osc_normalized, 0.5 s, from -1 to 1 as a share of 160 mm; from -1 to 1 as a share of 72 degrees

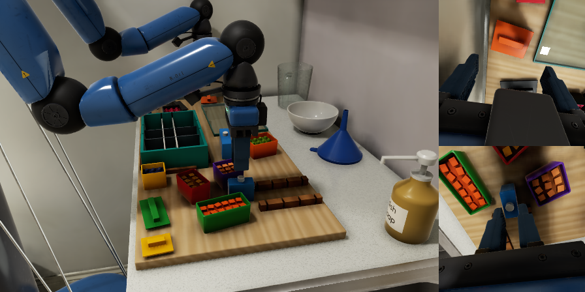R 513 -245 110, 0 1 -100, 10 100 1, 22. L 529 357 107, 0 0 -100, 0 -100 0, 94. Base. Camera 369 -827 445, 16 88 -45, 98 -18 -2

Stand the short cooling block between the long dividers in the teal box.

[0.010, -0.023, 0.003, 0.000, 0.000, 0.000, 0.54, 0.000, 0.000, 0.000, 0.000, 0.000, 0.000, -1.00, 0.000, 0.000, 0.000]
